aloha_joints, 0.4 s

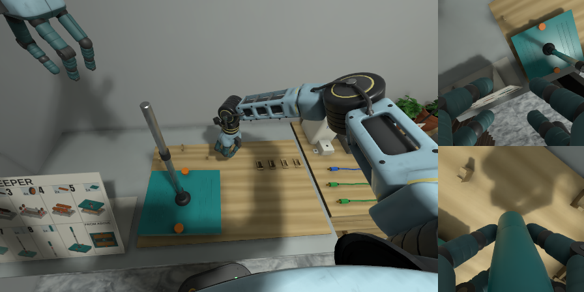R joints 88 27 -119 74 -83 60 -68, 536 -170 88, 1 1 -100, 39 -92 0, 21, tips 19 -17 129, 19 20 131, -19 4 131, -19 -5 130. L joints 127 27 -102 68 -61 107 -87, 513 160 510, 0 0 -100, -63 -78 0, 34, tips 19 25 131, 19 -25 131, -19 -25 131, -19 25 131. Torso joints 792. Base. Camera 128 -20 685, 59 -16 -79, -26 -97 0
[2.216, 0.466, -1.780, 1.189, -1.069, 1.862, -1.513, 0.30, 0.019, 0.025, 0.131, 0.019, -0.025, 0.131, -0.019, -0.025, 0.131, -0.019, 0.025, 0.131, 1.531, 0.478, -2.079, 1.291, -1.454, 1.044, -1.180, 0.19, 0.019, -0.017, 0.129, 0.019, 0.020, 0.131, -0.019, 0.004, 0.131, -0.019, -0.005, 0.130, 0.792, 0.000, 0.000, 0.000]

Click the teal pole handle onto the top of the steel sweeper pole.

[2.212, 0.468, -1.776, 1.192, -1.073, 1.862, -1.511, 0.30, 0.018, 0.025, 0.130, 0.019, -0.025, 0.131, -0.019, -0.025, 0.131, -0.019, 0.024, 0.130, 1.782, 0.566, -2.014, 1.508, -1.361, 1.254, -1.260, 0.06, 0.019, 0.012, 0.113, 0.019, -0.026, 0.097, -0.019, -0.038, 0.091, -0.019, 0.037, 0.091, 0.793, 0.000, 0.000, 0.000]
